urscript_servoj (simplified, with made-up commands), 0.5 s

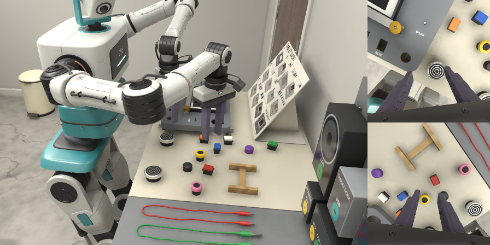R joints 101 34 -91 98 -81 94 111, 463 -139 143, 0 0 -100, -74 -68 0, 40. L joints 115 15 -105 120 -72 73 -45, 305 20 108, 0 1 -100, 60 -80 -1, 72. Torso joints 365. Base. Camera 459 -1030 720, -8 85 -52, 99 11 2
right: servoj([1.7558, 0.5961, -1.5870, 1.7037, -1.4069, 1.6365, 1.9406])
right: rq_move(175)
left: servoj([2.0096, 0.2680, -1.8305, 2.0893, -1.2545, 1.2669, -0.7797])
left: rq_move(112)
set_torso([0.365])
set_base([0.000, 0.000, 0.0000])

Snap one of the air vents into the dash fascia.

right: servoj([1.7562, 0.5935, -1.5874, 1.7044, -1.4079, 1.6361, 1.9439])
left: servoj([1.9380, 0.1427, -1.9033, 2.0345, -1.3511, 1.1723, -0.6794])
set_base([0.000, 0.000, 0.0003])
